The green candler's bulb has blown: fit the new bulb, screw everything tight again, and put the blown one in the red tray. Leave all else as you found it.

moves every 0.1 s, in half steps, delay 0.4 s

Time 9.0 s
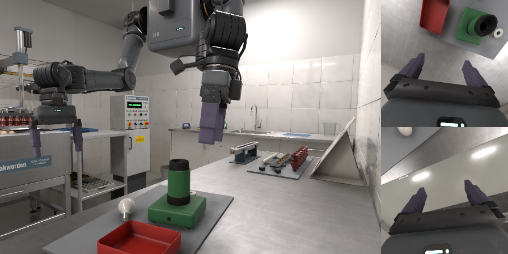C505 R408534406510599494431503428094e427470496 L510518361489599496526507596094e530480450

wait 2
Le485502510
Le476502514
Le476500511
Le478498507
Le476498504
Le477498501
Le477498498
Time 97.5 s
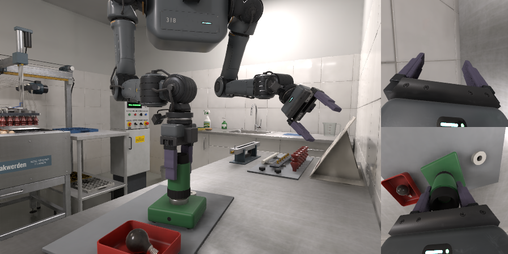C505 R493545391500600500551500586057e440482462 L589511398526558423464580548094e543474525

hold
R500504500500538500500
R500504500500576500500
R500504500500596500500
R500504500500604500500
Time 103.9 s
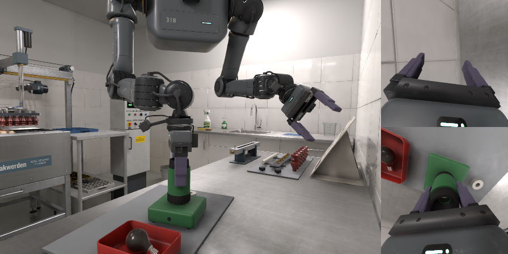C505 R493548391500600500493500600058e439481454 L589511398526558423464580548094e543474525

R500500500500614500500
R500500500500614500500
R500500500500614500500
R500500500500612500500
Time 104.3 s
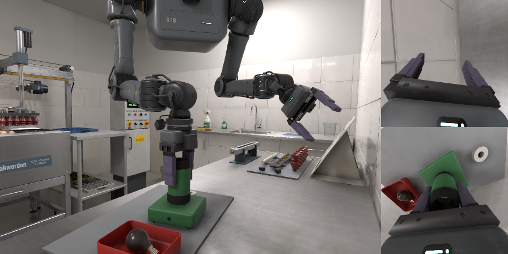C505 R493548391500600500569500572058e439482460 L589511398526558423464580548094e543474525

R500500500500612500500
R500500500500614500500
R500500500500614500500
R500500500500612500500
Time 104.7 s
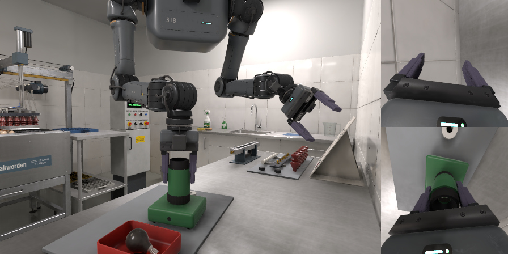C505 R493548391500600500600500492058e439482463 L589511398526558423464580548094e543474525

R500500500500612500500
R500500500500614500500
R500500500499614498500
R500500500499612498500e522498497
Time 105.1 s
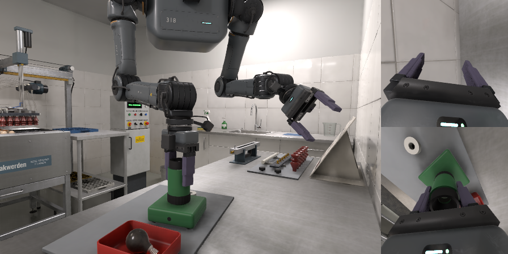C505 R493548391500600500558500419058e441482464 L589511398526558423464580548094e543474525

R500500500500612500500
R500500500500610500500
R500500500499590498500
R500500500499564498513
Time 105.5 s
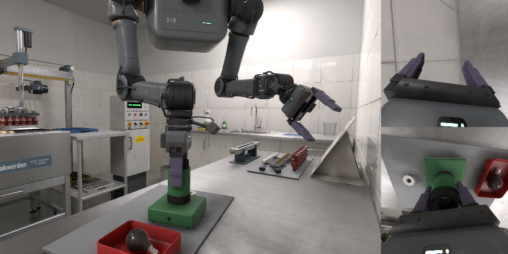C505 R493549391500600500475500403058e445482462 L589511398526558423464580548094e543474525

R500500500500532500500
R500500500500510500500
hold
hold
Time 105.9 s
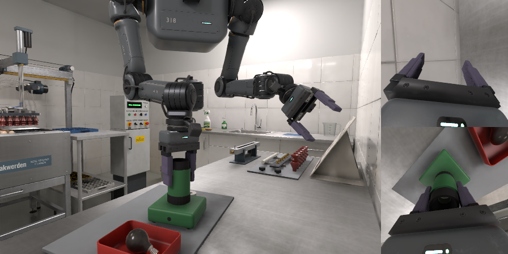C505 R493549391500600500416500446058e452481461 L589511398526558423464580548094e543474525

hold
R500500500500460500500
R500500500500418500500
R498500501500398500500
R500500500500390500500
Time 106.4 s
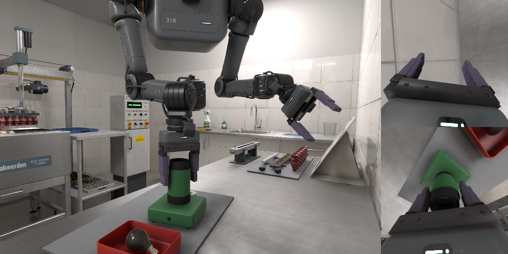C505 R493549391500600500411500454071e454481461 L589511398526558423464580548094e543474525

R500500500500386500500
R500500500500386500500
R500500500502386499500
R502500499502388499500
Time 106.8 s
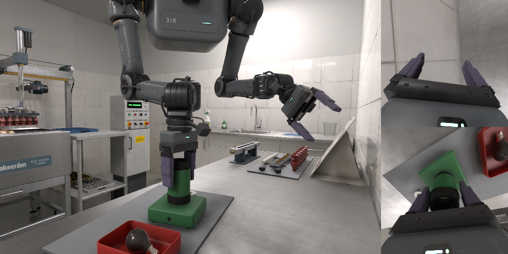C505 R493549391500600500445500416071e448482461 L589511398526558423464580548094e543474525

R499500498499388498500
R500500500499386498500
R500500500502386499500
R500500500502386499500
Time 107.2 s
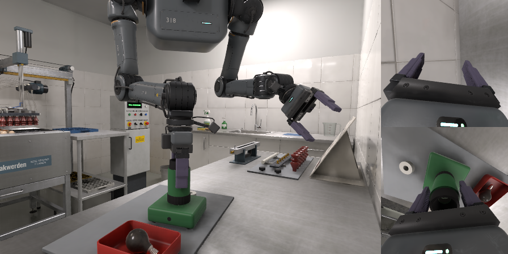C505 R493549391499600500530500405071e443482463 L589511398526558423464580548094e543474525

R500500500500386500500
R501500502500386500500
R500500500500386500500
R500500500500386500500
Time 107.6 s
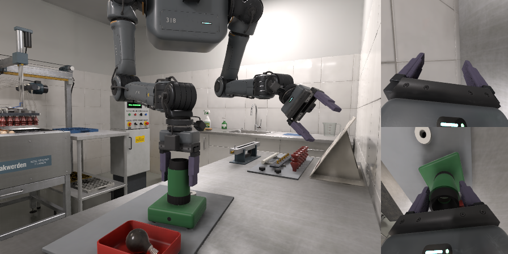C505 R493549391500600500593500462071e440482464 L589511398526558423464580548094e543474525

R500500500500384500500e501498476
R502500499500386500500
R499500498500386500500
R500500500502386499500
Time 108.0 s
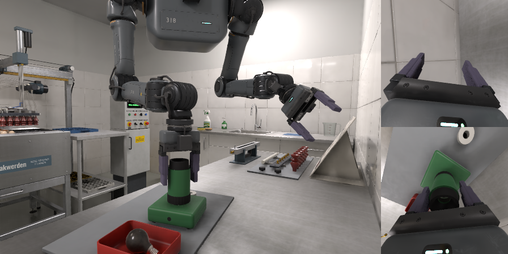C505 R493549391500600500588500547071e439482462 L589511398526558423464580548094e543474525

R500500500503386501500
R503498501500390500460
R500498500500410500460
R498500501501436502460
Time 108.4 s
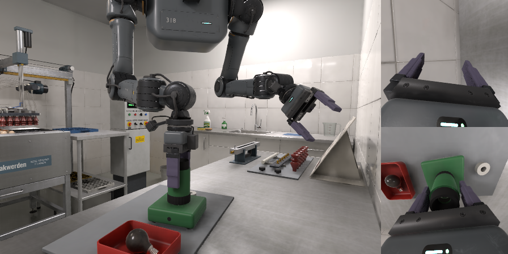C505 R493549391500600499518501598071e438482457 L589511398526558423464580548094e543474525

R501502502500468500500
R501500502500490500460
R500500500502500499490
R500500500502502499490
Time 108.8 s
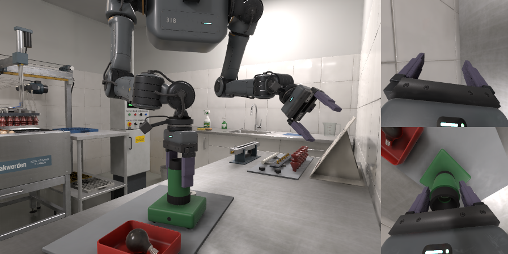C505 R493548391500600500442500581070e438481449 L589511398526558423464580548094e543474525

R500500500500502500490
hold
hold
hold
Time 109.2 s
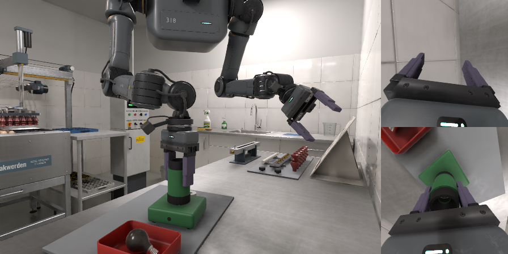C505 R493548391500600500430500572058e437480447 L589511398526558423464580548094e543474525

hold
R500500500500538500500
R500502500500576500500
R500502500500596500500
R500502500500606500500
R500502500500612500500
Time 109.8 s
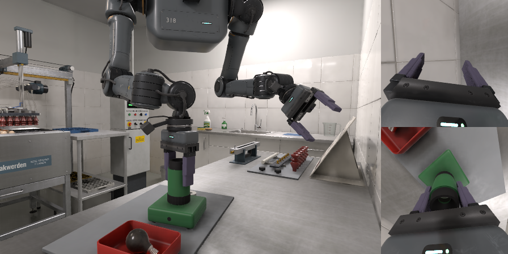C505 R493548391500600500434500575058e437480447 L589511398526558423464580548094e543474525

R502502499500612500500
R502502499502612499500
R502502499500612500500
R502502499500612500500
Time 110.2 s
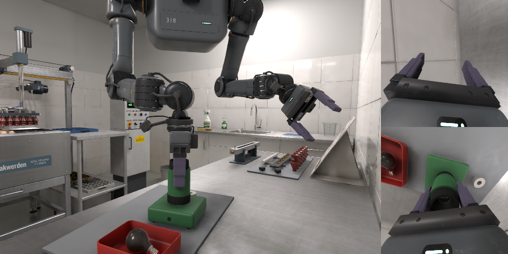C505 R493549391500600500503500600058e438482455 L589511398526558423464580548094e543474525

R502502499499612498500
R502502499499612498500
R502502499500610500500
R502502499500610500500
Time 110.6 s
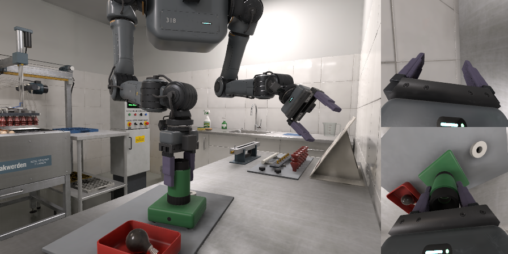C505 R493549391499600500577500564058e439482460 L588511398526558423464580548094e543474525

R502502499499612498500
R500502500500612500500
R500502500500612500500
R500502500500612500500
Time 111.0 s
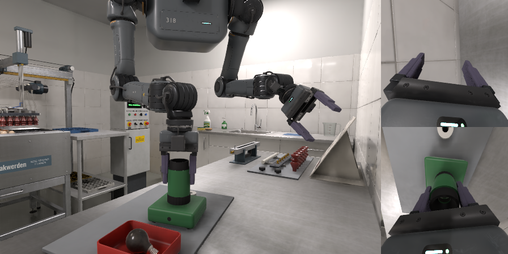C505 R493549391500600500599500484058e439483463 L589511398526558423464580548094e543474525

R500500500500610500500
R500500500500610500500
R500500500499610498500
R500500500499610498500e525496498
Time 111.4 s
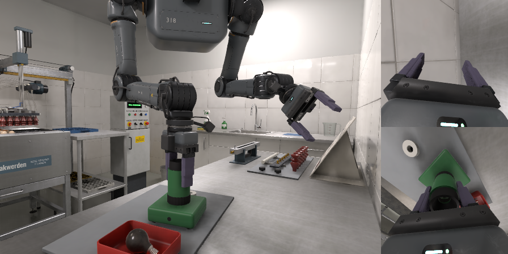C505 R493549391500600500553500415058e441482463 L589511398526558423464580548094e543474525

R500502500500606500500
R500500500500586500500
R500500500500562500500
R500500500500534500500
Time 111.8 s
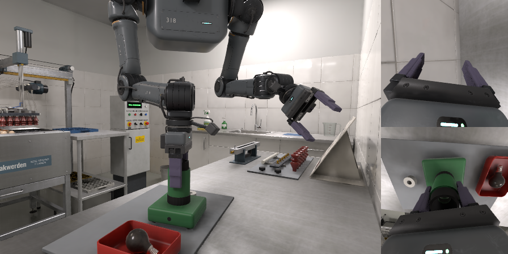C505 R493549391500600500470500404058e446482462 L589511398526558423464580548094e543474525

hold
hold
R500500500500508500500
R500500500500514500500
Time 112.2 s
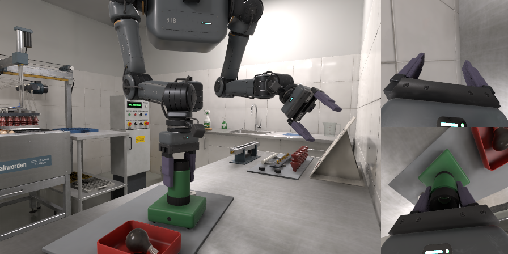C505 R493549391500600500423500436058e451481461 L589511398526558423464580548094e543474525

R500500500500514500500
R500500500500514500500
hold
hold
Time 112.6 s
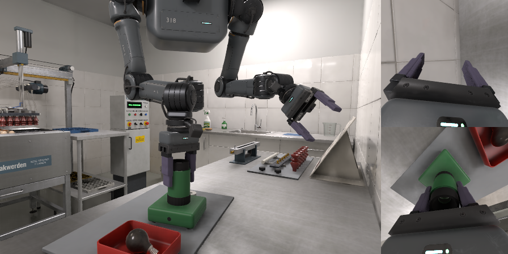C505 R493549391500600500420500440058e452481461 L589511398526558423464580548094e543474525

R502500499500506500518
hold
hold
hold
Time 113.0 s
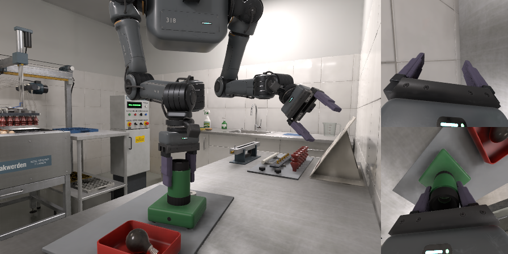C505 R493549391500600500417500444058e453481461 L589511398526558423464580548094e543474525

hold
hold
R497496499500500500503
R499474498500492500500
R501446497500484500504
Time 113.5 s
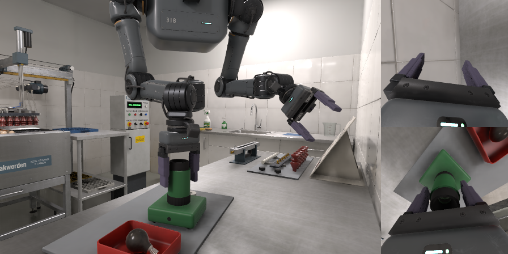C505 R493549391500600500416500445076e453481461 L589511398526558423464580548094e543474525

R499418496500474500500e406500435
R494402499497466499505e394492431
R473408499481460496500e396490466
R459426496464458493500e405494520
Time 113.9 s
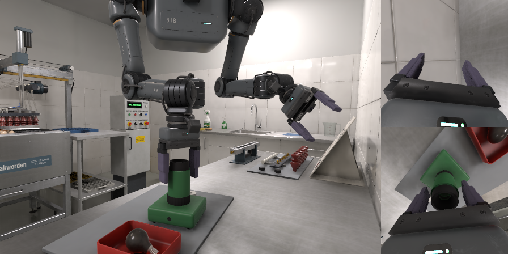C505 R493545391500600500418500442083e451481459 L589511398526558423464580548094e543474525

R456454498461466492500e436504562
R462476494464476493500e480512600
R468486492467480493500e534516648
R467488493466482496504e579504686
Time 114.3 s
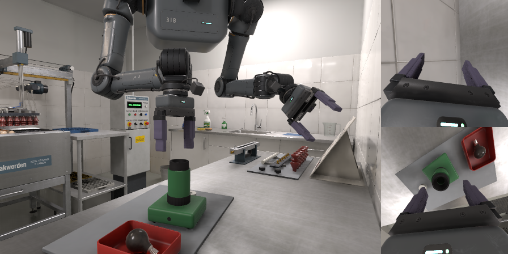C505 R489525390503599489436493423088e429480447 L589511398526558423464580548094e543474525

R459490493466484499500e602478692
R457492493464486500500
R455490494464486500505e546454623
R451486495458484502500e490458593
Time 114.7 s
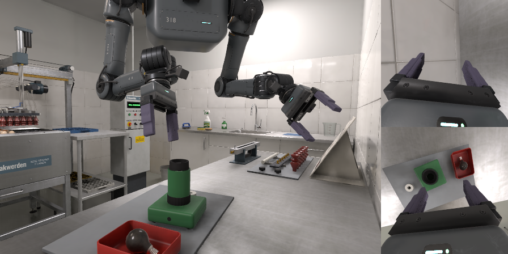C505 R481520389513593465451475417088e424482469 L589511398526558423464580548094e543473525

R445482493449480503506e446462574
R457484497455482501500e437470550
R471486500468488500500e450480529
R484492498483494499500e471488514
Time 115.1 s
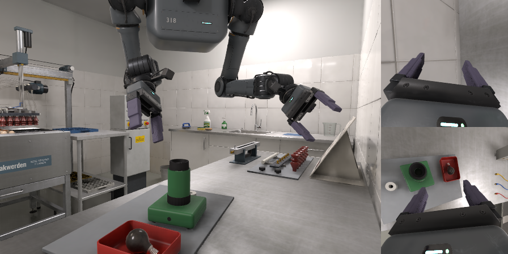C505 R472517387518580443460453421088e441475503 L589511398526558423464580548094e543474525

Re489496505
hold
hold
hold
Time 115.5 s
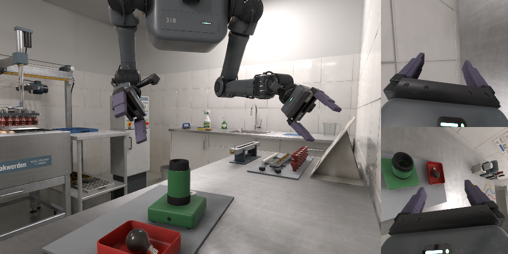C505 R463514387524562425469432434094e430468515 L589511398526558423464580548094e543474525

hold
hold
hold
hold
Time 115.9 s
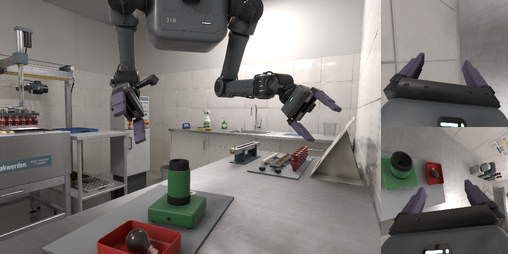C505 R463514387525561425469431434094e429468515 L589511398526558423464580548094e543474525

hold
hold
hold
hold
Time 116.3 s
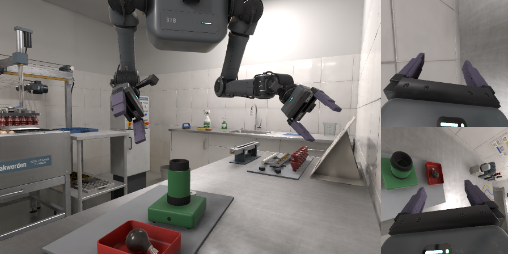C505 R463514387525561425469431434094e429468515 L589511398526558423464580548094e543474525

done
